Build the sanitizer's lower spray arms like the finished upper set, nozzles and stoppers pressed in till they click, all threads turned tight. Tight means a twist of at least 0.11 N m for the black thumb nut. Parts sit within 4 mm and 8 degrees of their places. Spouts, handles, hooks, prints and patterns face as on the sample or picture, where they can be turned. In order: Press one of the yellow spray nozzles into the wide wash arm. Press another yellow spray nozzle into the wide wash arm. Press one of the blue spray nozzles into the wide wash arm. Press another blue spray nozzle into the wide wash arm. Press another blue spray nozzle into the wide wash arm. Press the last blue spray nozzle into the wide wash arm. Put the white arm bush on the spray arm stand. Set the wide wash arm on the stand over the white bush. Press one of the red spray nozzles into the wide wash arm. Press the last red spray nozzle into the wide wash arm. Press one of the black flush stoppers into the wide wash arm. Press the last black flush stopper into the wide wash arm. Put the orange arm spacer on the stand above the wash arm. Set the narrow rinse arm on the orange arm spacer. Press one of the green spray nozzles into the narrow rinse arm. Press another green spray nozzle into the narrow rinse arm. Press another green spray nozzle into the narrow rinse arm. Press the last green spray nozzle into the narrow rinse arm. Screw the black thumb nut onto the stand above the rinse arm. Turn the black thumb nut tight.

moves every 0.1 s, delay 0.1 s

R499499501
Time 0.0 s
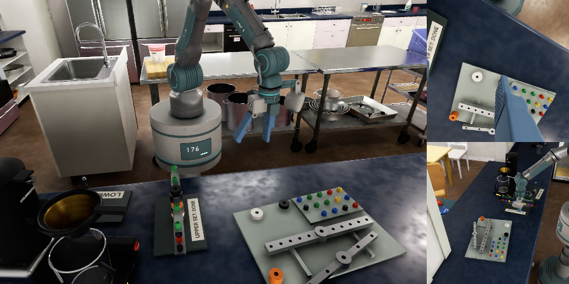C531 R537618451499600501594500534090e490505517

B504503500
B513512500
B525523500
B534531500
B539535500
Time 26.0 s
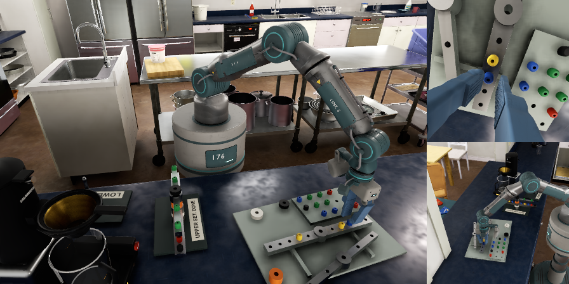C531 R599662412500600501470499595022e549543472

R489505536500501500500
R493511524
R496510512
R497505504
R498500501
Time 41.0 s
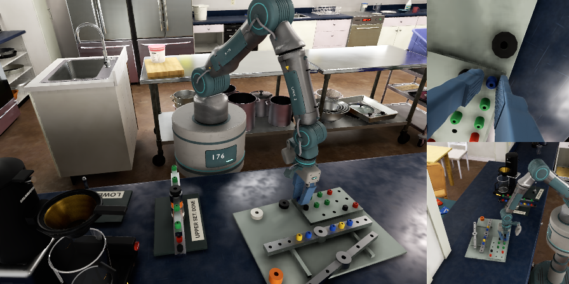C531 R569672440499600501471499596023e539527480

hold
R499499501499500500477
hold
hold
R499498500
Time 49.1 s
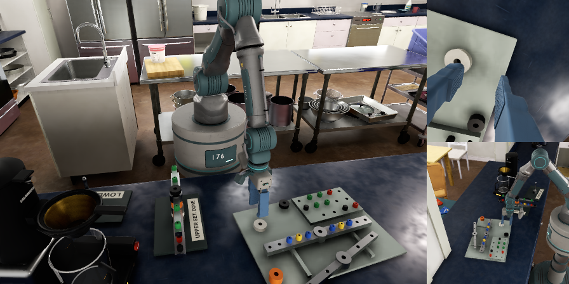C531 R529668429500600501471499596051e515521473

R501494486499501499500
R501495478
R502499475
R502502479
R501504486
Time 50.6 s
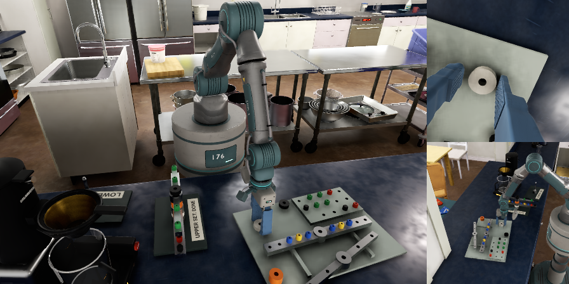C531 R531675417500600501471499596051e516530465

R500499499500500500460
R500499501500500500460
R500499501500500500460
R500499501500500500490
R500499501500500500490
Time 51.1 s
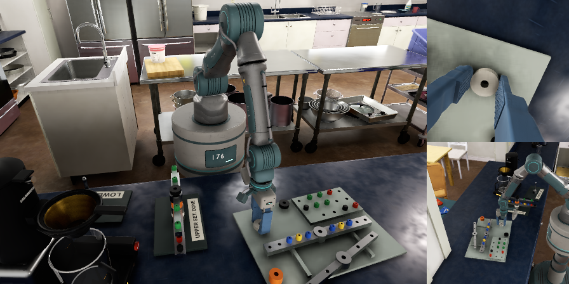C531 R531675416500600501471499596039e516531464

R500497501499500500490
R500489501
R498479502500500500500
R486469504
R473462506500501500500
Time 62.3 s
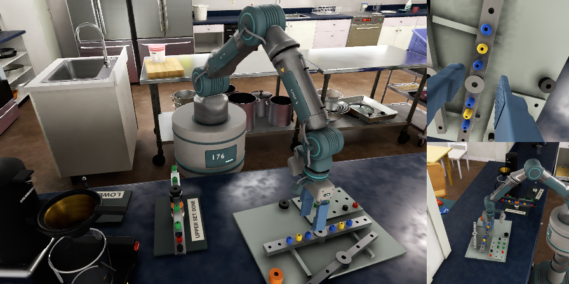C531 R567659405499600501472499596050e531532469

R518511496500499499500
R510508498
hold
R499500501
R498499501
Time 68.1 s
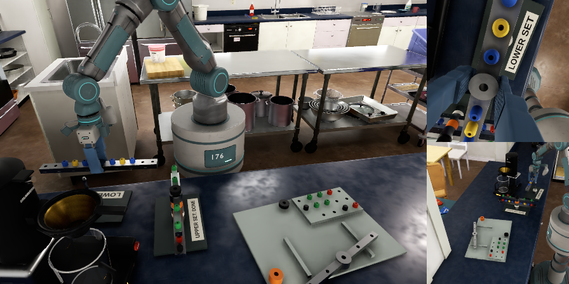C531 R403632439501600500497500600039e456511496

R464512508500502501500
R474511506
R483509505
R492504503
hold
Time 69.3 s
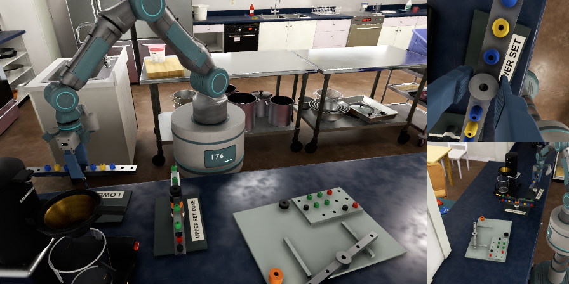C531 R388639442501600501499499600039e445519494

hold
R501503502
R502508502499501500500
R501509502
R501506502
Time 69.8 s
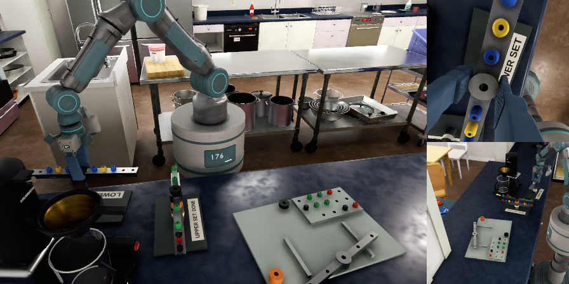C531 R389642442501600500500500600039e444519493

R502505503
R502505503
R501503501
R499501499
R499502500
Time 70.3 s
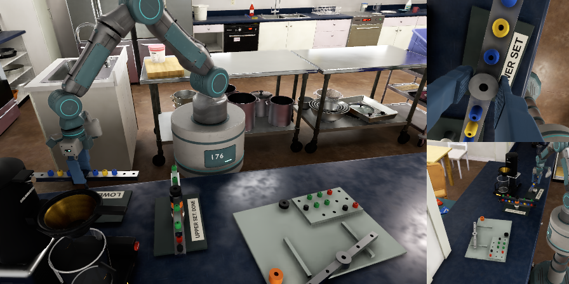C531 R389645442501600500500500600039e443521492

R501502502
hold
hold
hold
R501498501
R501500501
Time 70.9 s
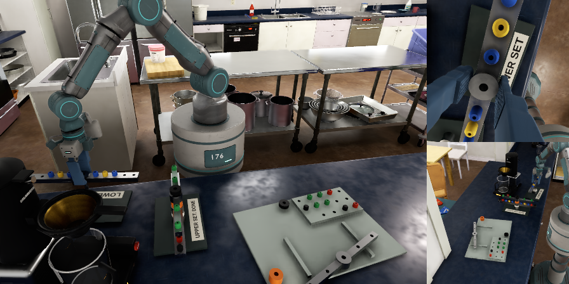C531 R389646442501600500500500600039e442521492

R501508501
R501517502
R501524501
R501526501
R501524502
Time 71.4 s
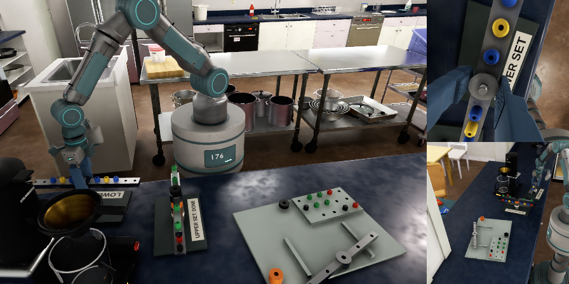C531 R389654442501600500500500600039e440525489

R501519502
R500512501
R501507501
R501502501
hold
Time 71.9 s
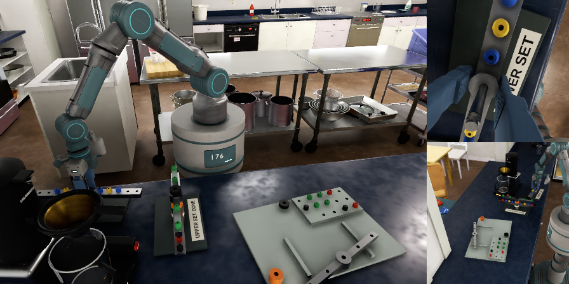C531 R388664442501600500500500600039e436530486

hold
R501499501500500500511
hold
hold
hold
hold
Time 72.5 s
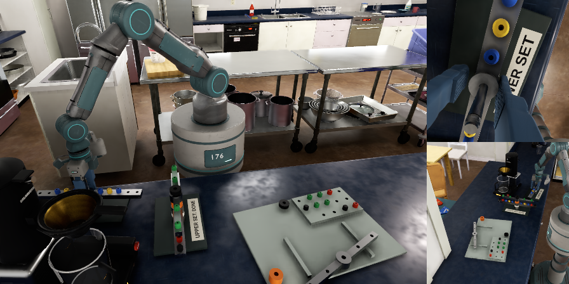C531 R389664442501600500500500600050e436530486

hold
R500496502
R500490503
R501478504
R501465503
R503453502
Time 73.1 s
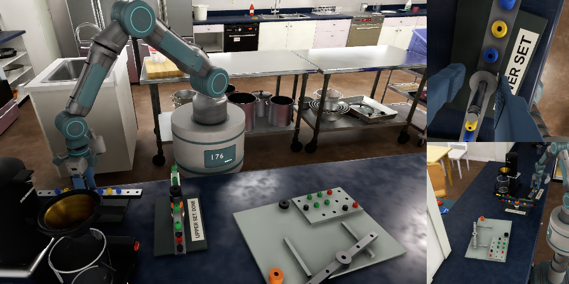C531 R389660443501600500500500600050e437528488

R508446501
R523452500500499500473
R544470499500498500500
R560485498500498500500
R565491498500498500500
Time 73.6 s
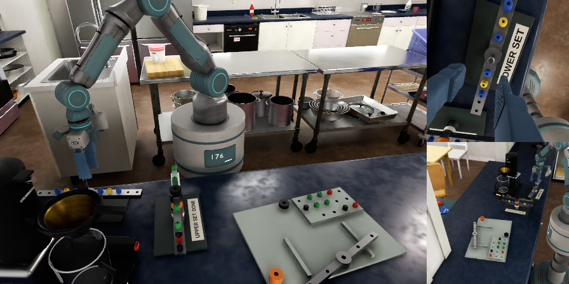C531 R398638443500600500498500600044e451514496

R564491498500497499500
R564492499
R564492498500498499500
R565492498500497499500
R565494498500497499500
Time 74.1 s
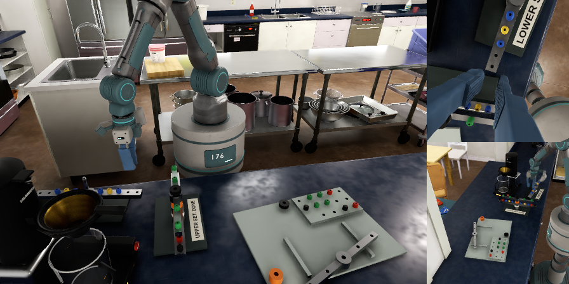C531 R433634441499600500494500600023e470505500

R565497498500498499500
R564499498500498499500
R565499498500497499500
R565500498
R565502498500498499500
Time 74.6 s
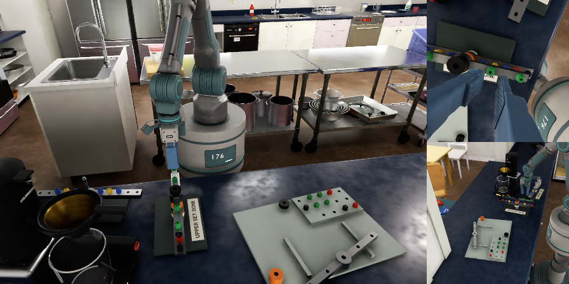C531 R467632439499600500489499599023e484501504

R564506498500497498500
R564511497
R564514498500498499500
R564514498500497499500
R564514498
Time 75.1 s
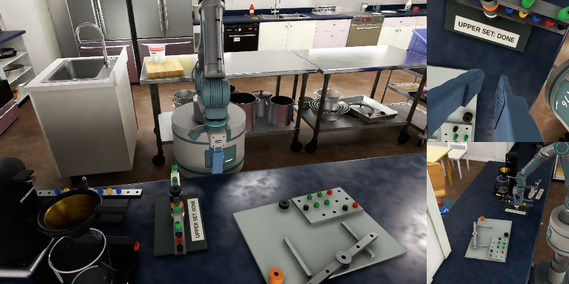C531 R500637438498600501486499599023e496502501

R563514497499498498500
R563514497499497498500
R564514497
R564515498500498499500
R563515498500497499500
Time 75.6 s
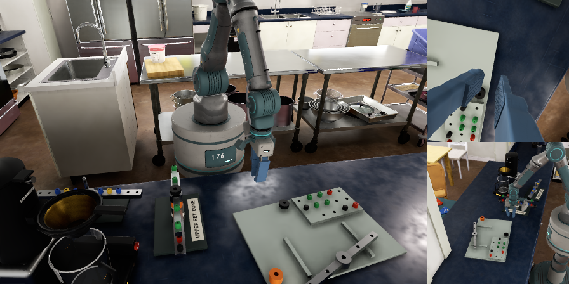C531 R534644436499600500481500598023e512507493

R563515498500497499500
R563514497500498499500
R563514497500498498500
R563515497500498498500
R563515497500498499500
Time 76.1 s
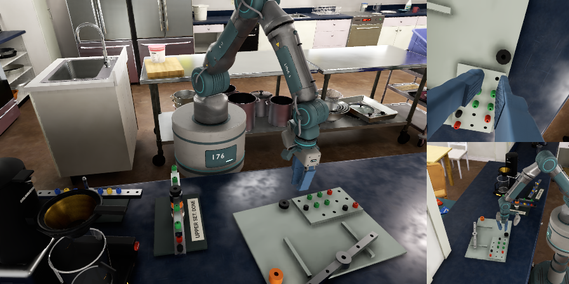C531 R567652435498600501477499597023e531518486

R562515497500497499500
R560514497
R555513497499498498500
R548511498499498499500
R540510498500498499500
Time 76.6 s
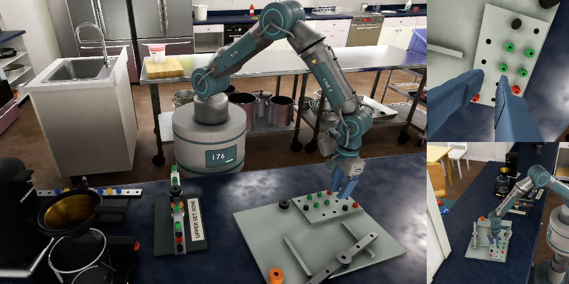C531 R600660433499600500473499596023e550533483

R530509498
R520509499
R511506500
R504502500
R500499500
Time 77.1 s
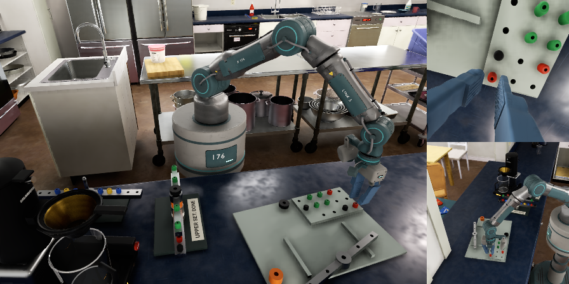C531 R615665432499600501471499596023e558543482

hold
hold
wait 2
R497498500
hold
hold
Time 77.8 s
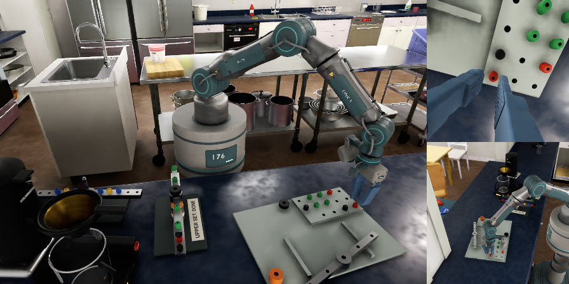C531 R615665432499600500471499596023e558543482

hold
R499506502499499500500
R499512503
R498514503
R498512501
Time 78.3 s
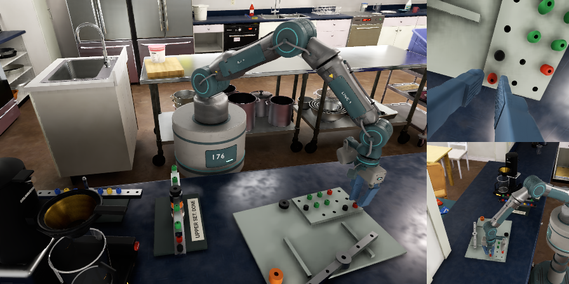C531 R615668432499600500471500596023e559544482

R499507499
R499503498500500499477
hold
hold
hold
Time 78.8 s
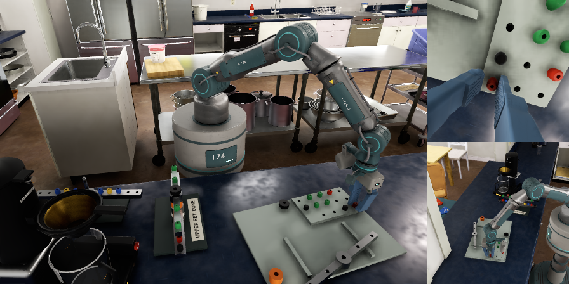C531 R615672432500600500471500596023e560547480

hold
hold
R499497501
R499488501
R496478501
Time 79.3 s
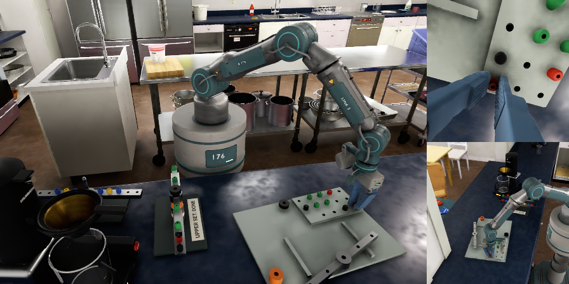C531 R615672432500600500471500596014e560547480

R483470501
R466468502500501500500
R448473502501502500500
R436479502501502501500
R431483502500502501500
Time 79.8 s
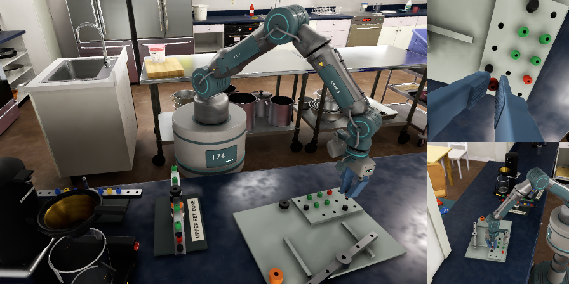C531 R602659432501600500472501596014e550533483

R431483502500502501500
R431483503500502501500
R431483502501502501500
R431484502501502501500
R430484502500503501500
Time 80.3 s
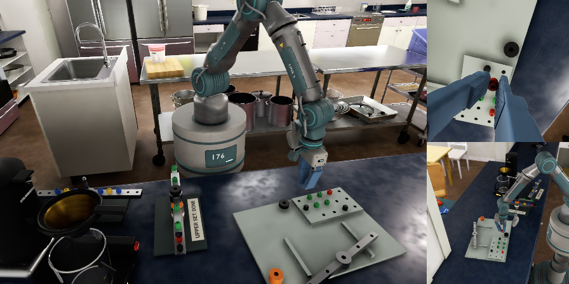C531 R566650433501600500475500597014e529516487

R430483502
R430483502500502501500
R431484502500502502500
R431484502500502502500
R431483502500502501500
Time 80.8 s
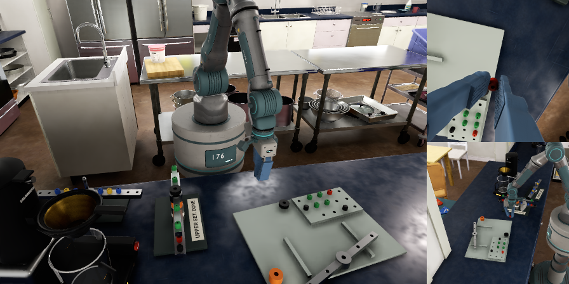C531 R529642434501600500480500598014e508506494

R431483502500502501500
R431484502500503502500
R431484502
R431485502501502501500
R430486502501502501500
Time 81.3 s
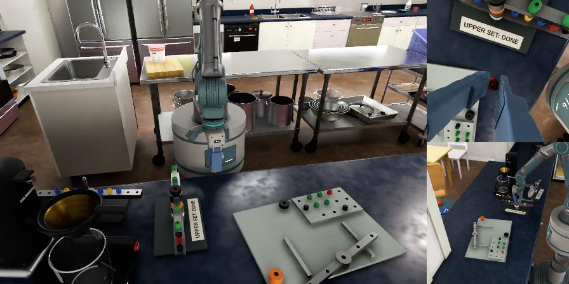C531 R493634435501600500484500599014e493501502

R430491502500502502500
R430496502500502502500
R430499502500503502500
R429501502
R429503502500502501500
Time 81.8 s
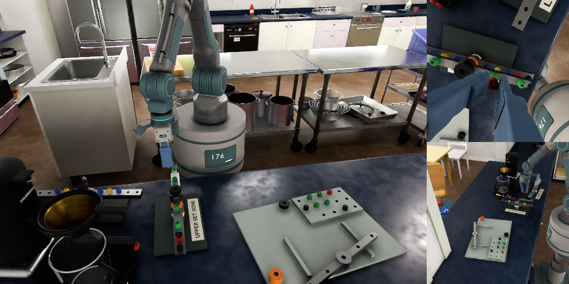C531 R456630436501600500488500599014e479502502

R429506502500502501500
R430508502500502502500
R430509502500502502500
R430509502500503501500
R430508503
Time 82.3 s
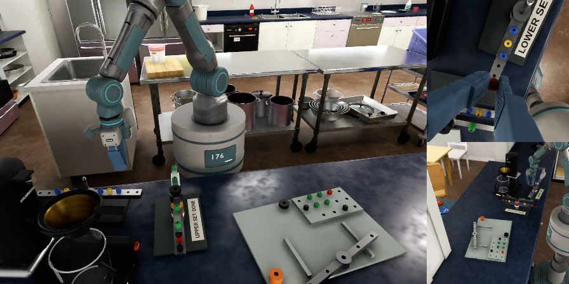C531 R419634437501600500491500600014e462509496

R429508503500502502500
R430509503500502502500
R431513502500502501500
R432518502499502501500
R436521502499502502500
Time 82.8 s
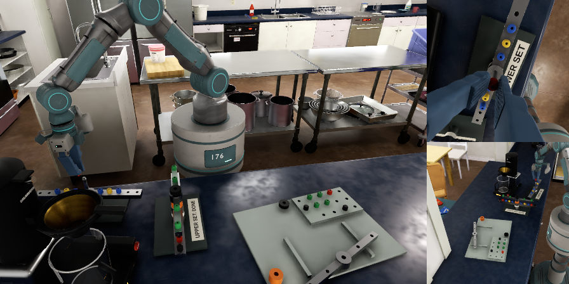C531 R382639438502600501495499600014e440523491

R442521502500502502500
R456518502500502501500
R471515501
R486508501
R496502501
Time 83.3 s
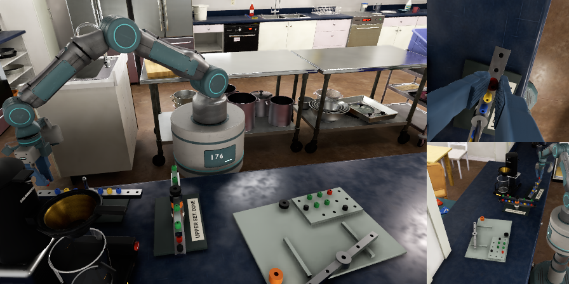C531 R355649439502600500499500600014e423541488

hold
hold
hold
hold
R502499501
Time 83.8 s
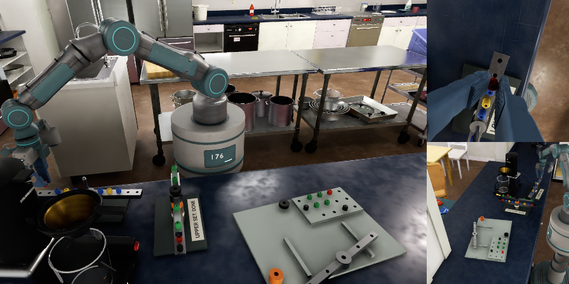C531 R354650439501600500499500600014e423543488

hold
R502499502
hold
hold
hold
R500506502500501500500
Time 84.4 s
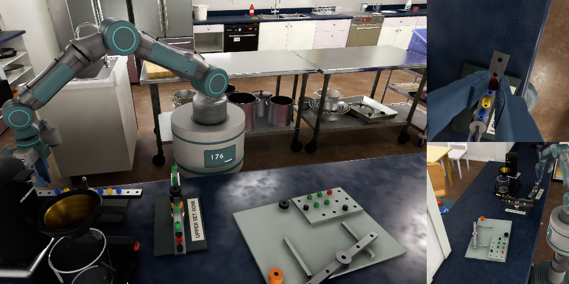C531 R355650439501600500499500600014e423542488

R500514503
R500516503500501501500
R501512503
R501509502
R501509502
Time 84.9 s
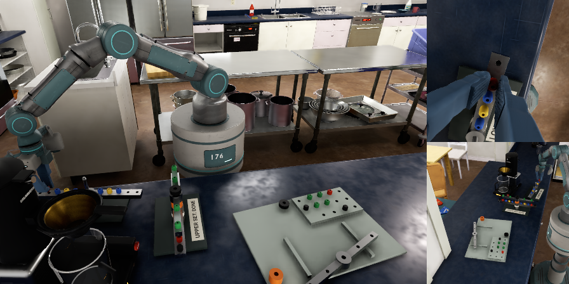C531 R354657439500600500500500600014e421545487

R501510502
R502511502
R502515502
R502518503
R501517503
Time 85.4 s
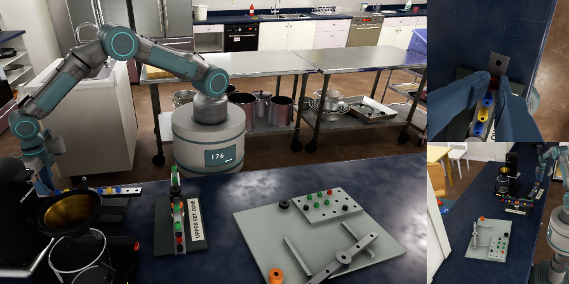C531 R354659439499600499500501600013e421546487

R501515503
R501503502
R500494501
R500493501
R500494501
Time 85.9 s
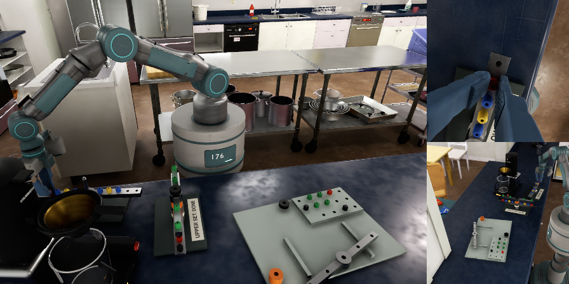C531 R354660439501600500500500600014e420547486

hold
hold
R500497501500500500510
R500498501500500500509
hold
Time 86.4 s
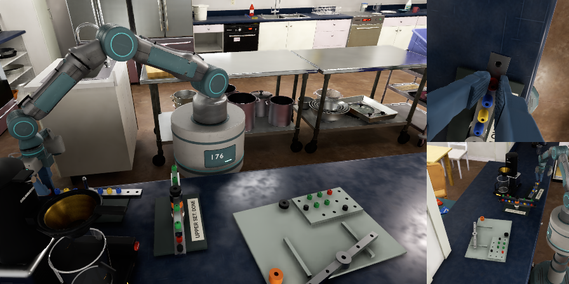C531 R354659439500600501500499600014e421546487

hold
hold
hold
hold
hold
R502497502
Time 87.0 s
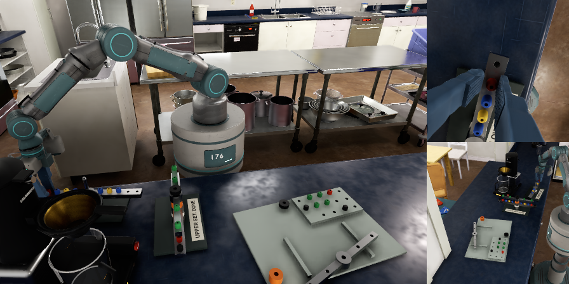C531 R354659439500600501500499600023e421547487

R501492502
R503485502
R513477503
R527471503
R543470503500498500500
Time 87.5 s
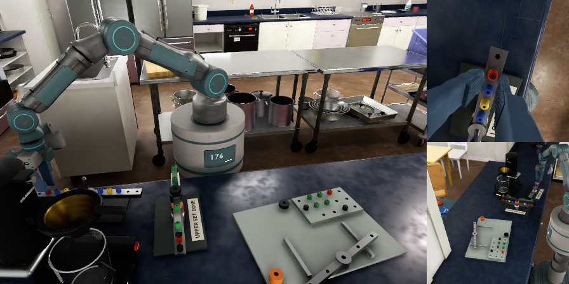C531 R358652440500600500500500600023e423542488

R555473503
R561477504500498500500
R562480504500498499500
R563485504500498499500
R564489504500497499500
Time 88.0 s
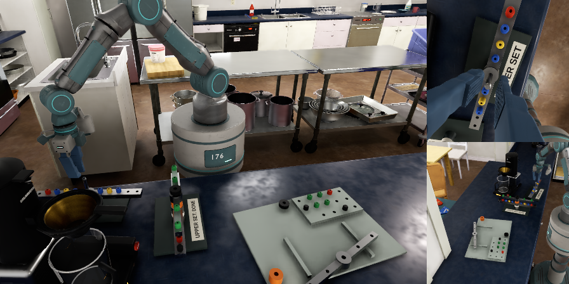C531 R388640441499600500497500600023e442521492

R565490504
R565490504500498499500
R565490504500498499500
R565490503501497499500
R565490503
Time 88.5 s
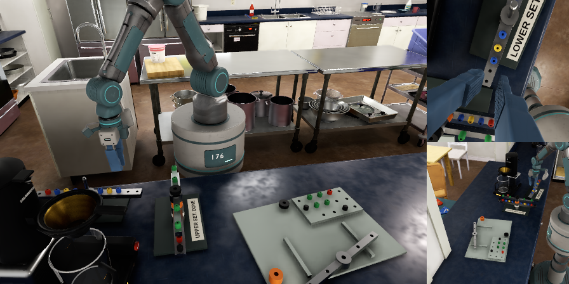C531 R422635442499600500493500600023e462508498

R565491503500498499500
R565494504500497499500
R565497504
R565498503500498498500
R566499503500497498500
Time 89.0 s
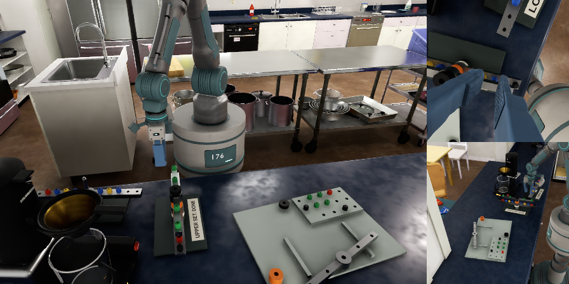C531 R456632444499600501488499599023e479501505

R566501503500497499500
R566504504500498499500
R565509503500498499500
R564513503500498498500
R564515503500498498500
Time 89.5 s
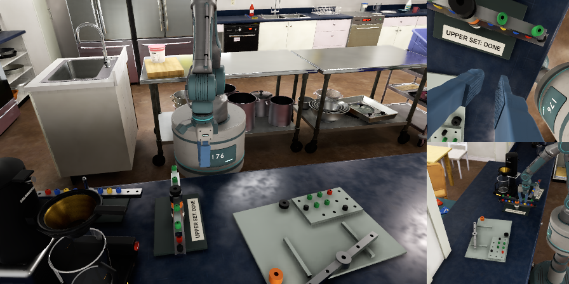C531 R491636445498600501484499599023e491500507

R564515503499498499500
R564516503500497499500
R564516503500497498500
R564516502500498498500
R564516503500498498500
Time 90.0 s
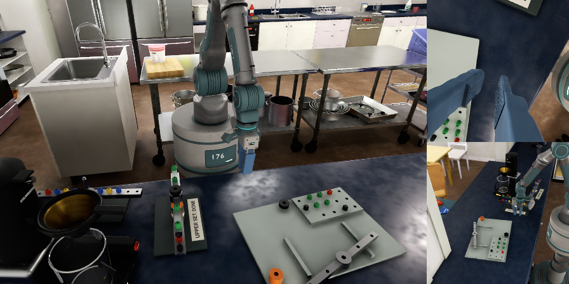C531 R524644446498600500480499598023e505503500

R564516503500498499500
R564516503500498499500
R564516503500498498500
R563516503500497498500
R563516503
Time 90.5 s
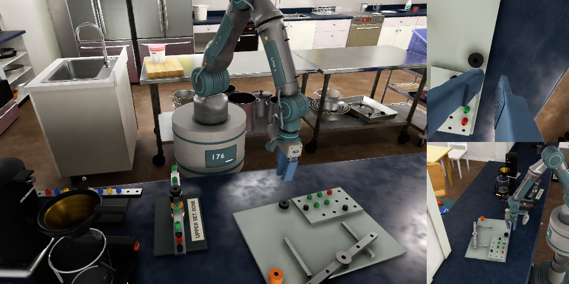C531 R558653448498600500476499597023e524511493

R563516502500498499500
R559515502500498499500
R553514502500498499500
R545512502500498498500
R536511501
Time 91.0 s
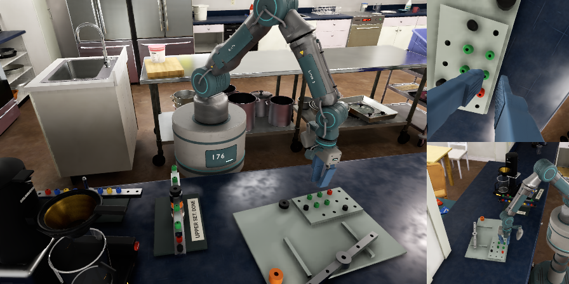C531 R589661449498600500472499596023e544523490

R526509501500499499500
R517508501
R508504500
R502501500
hold
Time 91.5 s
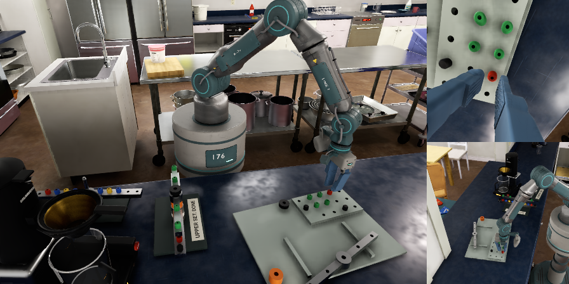C531 R599665449498600501471499596023e552530489

hold
hold
hold
R497498500
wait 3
R499505501
